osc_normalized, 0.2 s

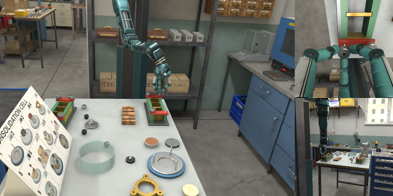R 267 473 954, 0 0 -100, 14 -99 0, 21, tips 0 -19 152, 17 10 152, -16 9 153. Base. Camera 1507 1109 1538, -78 -46 -42, -53 85 7

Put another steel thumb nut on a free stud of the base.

[0.005, -0.008, -0.047, 0.014, -0.002, 0.014, 0.92, 0.000, 0.000, 0.000, 0.000, 0.000, 0.000, 0.000, 0.000, 0.000, 0.000, 0.000, 0.000]
